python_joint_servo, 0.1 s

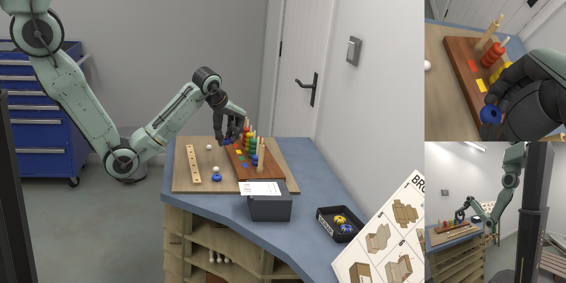R joints -15 20 115 15 -100 -18, 590 212 940, 1 0 -100, 76 65 0, 25, tips 19 34 148, 31 78 150, 8 77 150, -13 49 71. Torso joints 607. Base. Camera 391 -1043 1474, 11 91 -39, 99 -10 4
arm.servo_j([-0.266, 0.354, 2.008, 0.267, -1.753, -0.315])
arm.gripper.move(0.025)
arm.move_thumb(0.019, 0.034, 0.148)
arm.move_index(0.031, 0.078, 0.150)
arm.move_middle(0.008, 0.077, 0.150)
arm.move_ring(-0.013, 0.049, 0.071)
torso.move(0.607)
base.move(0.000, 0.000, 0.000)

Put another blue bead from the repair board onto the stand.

arm.servo_j([-0.225, 0.471, 1.939, 0.293, -1.810, -0.329])
arm.gripper.move(0.010)
arm.move_thumb(0.021, 0.048, 0.144)
arm.move_index(0.030, 0.070, 0.148)
arm.move_middle(0.008, 0.070, 0.147)
arm.move_ring(-0.013, 0.050, 0.068)
